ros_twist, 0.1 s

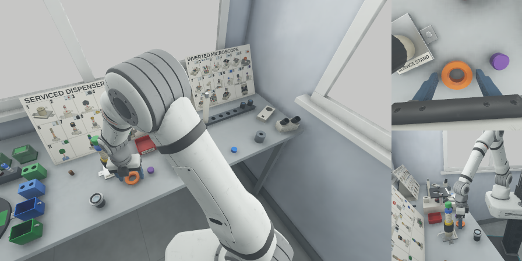R 400 359 871, 0 -1 -100, 0 -100 1, 72. Base. Camera 4 141 1525, 69 -8 -72, -11 -99 0

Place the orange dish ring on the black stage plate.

twist: {linear: {x: 0.000, y: 0.000, z: 0.000}, angular: {x: 0.00, y: 0.00, z: 0.00}}
gripper: {position: 0.032}
cmd_vel: {linear: {x: 0.000, y: 0.000}, angular: {z: 0.00}}
